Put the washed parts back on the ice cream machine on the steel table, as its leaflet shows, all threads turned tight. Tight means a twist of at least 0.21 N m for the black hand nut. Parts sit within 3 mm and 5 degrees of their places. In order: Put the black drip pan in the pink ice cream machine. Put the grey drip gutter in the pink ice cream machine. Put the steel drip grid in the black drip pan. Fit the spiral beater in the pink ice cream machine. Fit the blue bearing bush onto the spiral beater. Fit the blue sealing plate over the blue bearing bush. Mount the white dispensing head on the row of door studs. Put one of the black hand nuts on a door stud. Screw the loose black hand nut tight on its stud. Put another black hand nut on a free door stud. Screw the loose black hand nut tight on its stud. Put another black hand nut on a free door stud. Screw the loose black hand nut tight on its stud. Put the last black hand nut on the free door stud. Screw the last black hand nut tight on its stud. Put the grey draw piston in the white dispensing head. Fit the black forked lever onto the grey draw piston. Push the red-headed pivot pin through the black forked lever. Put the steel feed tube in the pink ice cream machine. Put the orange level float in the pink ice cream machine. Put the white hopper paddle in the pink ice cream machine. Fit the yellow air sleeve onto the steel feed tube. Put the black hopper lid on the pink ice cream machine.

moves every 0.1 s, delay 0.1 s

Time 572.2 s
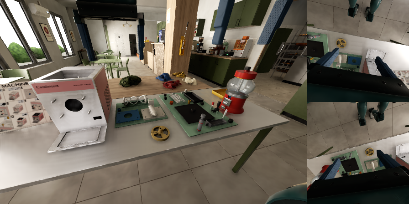C530 R546500313500600501402500479110e592480264 L477510320500600501402500479110e439478259

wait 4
R500499500 L500499500
R500494500e500494500 L500494500e500494500
R500486500e500486500 L500486500e500485500
R500480500e500480500 L500480500e500480500
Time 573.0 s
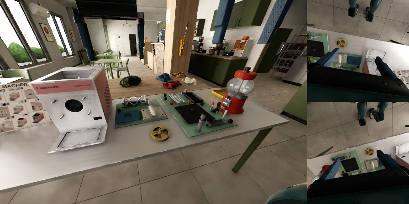C530 R546500312500600501402500479110e592480264 L477509320500600501402500479110e439478259

R500479500e500479500 L500479500e500479500
R500482500e501481500 L500482500e499480500
R500490500e501488500 L500490500e499487500
hold
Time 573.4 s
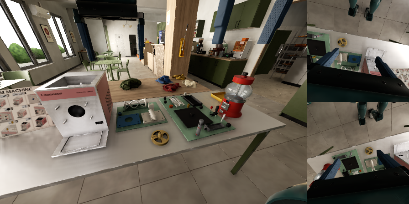C530 R546501313500600501402500479110e592480264 L477510320500600501402500479110e439478259

hold
hold
hold
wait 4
R515495514509505500493e512508502 L485509505500484498490e482503503
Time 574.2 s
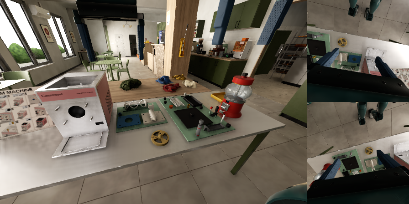C530 R546501313500600501402500479110e592480264 L477510320500600501402500479110e439478259

R530491529519510501486e521513499 L470518510500468496481e464507504
R535489534522511501500 L464521512500463494500e461508502
R536488533522511500494 L464520511500463494485e464508499
R539486531523511500500 L464518511501462494500e463509497
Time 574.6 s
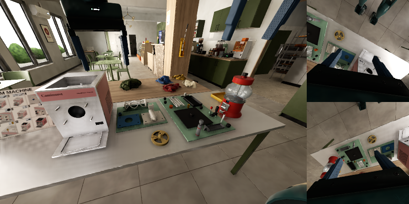C530 R558496324501596527400503493092e601485261 L464517324506600502421506439087e423481260

R540485529522510499493 L465517511501463494491e464511496
R541484526521509498500 L465515510502463494500e463513494
R540483523520508498494 L465514509503464493492e464513491
R541482521520508497500 L464513508504463492500e464515488
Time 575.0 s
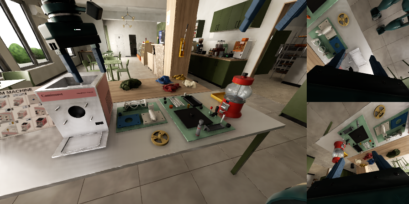C530 R576490336508583555400504509079e608490257 L449524329513599510467514407069e407486257

R543481519520508496493 L462512507504462492492e466515485
R543480517520507495500 L463510506504464492500e468515484
R544478515520507494493 L463508505505465492493e471514482
R544478512519507494500 L462507504505465491500e472516480
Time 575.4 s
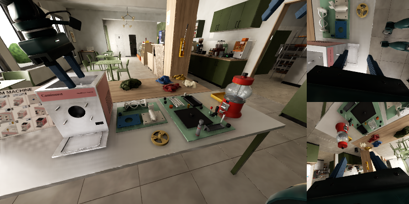C530 R595481344519562576402505521066e615497254 L432529332516596525524521405054e392493250

R543478510518506493493 L461506502506464491495e473517479
R543477508519506491500 L459505500507464490500e473521478
R543477506519505490492 L458503498507464490500e475522477
R543476504520505489500 L457502496508465490500e476523477
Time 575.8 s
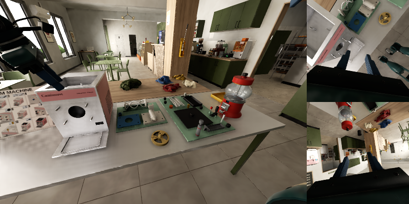C530 R616469349534532589406509532048e621506253 L412532333511589544577520440046e381502240

R543475502520505487496 L459501495508466490500e479522476
R540475501520504484500 L457500492509465489500e481524477
R536475499520503482500 L456499491509465489497e484524477
R530476498519503480500 L455500490509466489500e486525480
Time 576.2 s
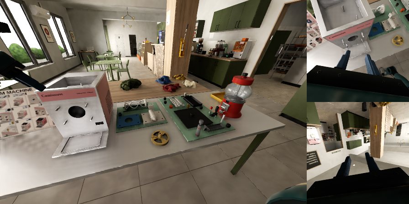C530 R632460349542501591410517541044e627519254 L395532330500582557598512483046e372513230

R525479497518502480500 L458500490509468490500
R514487498511501487500 L474500494506480494500
L492499498502493499500
hold
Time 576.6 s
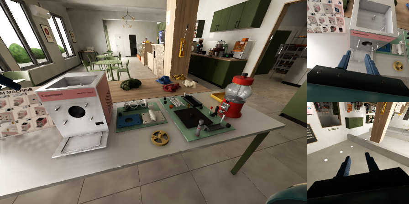C530 R641453348541473587417528548044e629528257 L381531327487576563598500521043e369518225

hold
hold
hold
hold
R500498499502500499500
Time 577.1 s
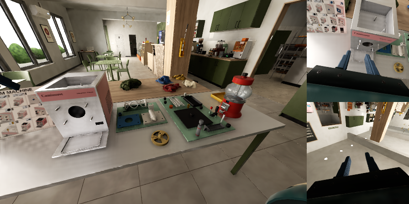C530 R641453348541473587417528548044e629528257 L381531327487576563598500520043e369518225

R501495498504501497500
R502491497505501495500
R501488496507501493500e501504499
R499486495510501491500e501506501
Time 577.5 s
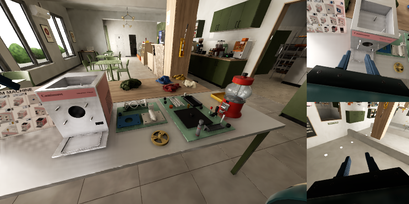C530 R641449347540463584419530551044e629530257 L381531327487576563598500520043e369518225

R496484494512501488500e501509503
R492483493512500485500e501511504
R486482491513499482500e501513506 L500500500
R478483491514499480500e501514507
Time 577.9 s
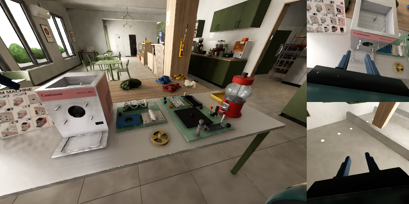C530 R638441343529441575427537557044e630534258 L381531327487576563598500520043e369518225

R469485492514498477500e501514508
R460490494513497474500
R450495496512496471500
R441503498510496468500
